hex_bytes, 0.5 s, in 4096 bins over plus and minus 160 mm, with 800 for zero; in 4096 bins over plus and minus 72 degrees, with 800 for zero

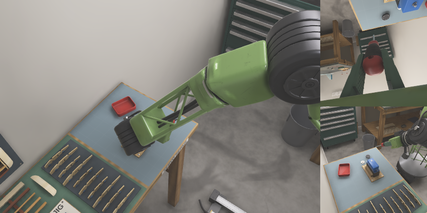R 15 844 586, 37 68 63, -86 0 51, 31. Base. Camera 1886, -1 79 62, 100 1 0

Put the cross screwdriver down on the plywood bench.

B2D889A2587374E85BFFF800800800
